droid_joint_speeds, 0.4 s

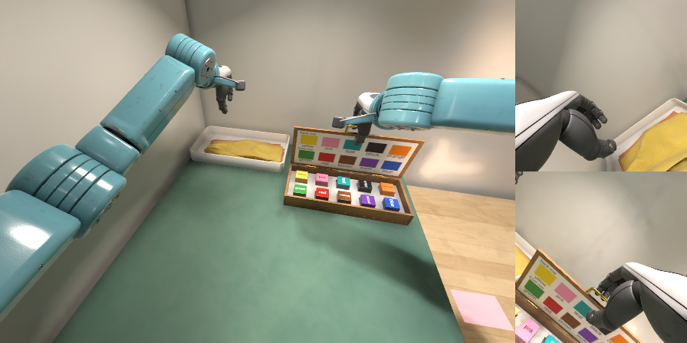R joints 119 43 -110 104 43 -68 87, 649 -233 178, 35 -8 -93, 91 -20 36, 30, tips 15 24 125, 21 69 125, 4 70 125. L joints 88 2 -41 47 22 -61 25, 781 87 193, 33 -4 -94, -94 10 -33, 33, tips 15 -23 124, 21 -71 125, 4 -71 125. Torso joints 255. Base. Head 0 40. Camera 174 0 459, 76 0 -64, 0 -100 0

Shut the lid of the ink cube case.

[-0.01, 0.09, -0.10, 0.39, -0.38, -0.19, 0.35, 0.69, 0.000, 0.000, 0.000, 0.000, 0.000, 0.000, 0.000, 0.000, 0.000, 0.00, 0.00, 0.00, -0.01, 0.00, 0.01, 0.00, 0.66, 0.000, 0.000, 0.000, 0.000, 0.000, 0.000, 0.000, 0.000, 0.000, 0.001, 0.000, 0.000, 0.000, 0.00, 0.00]
